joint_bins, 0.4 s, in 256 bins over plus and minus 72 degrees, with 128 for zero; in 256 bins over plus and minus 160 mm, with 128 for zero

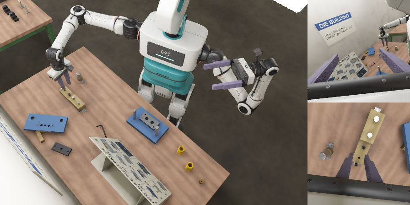R joints 89 87 -92 98 -90 87 -70, 382 -513 98, 0 0 -100, 99 -16 0, 35. L joints 29 53 52 130 -53 92 -8, 281 252 491, 51 -85 -15, -85 -47 -22, 128. Torso joints 403. Base. Camera 998 227 1283, -52 -15 -84, -39 92 7

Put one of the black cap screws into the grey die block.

128 128 128 128 128 128 128 70 128 128 128 128 128 128 128 255 128 128 128 135
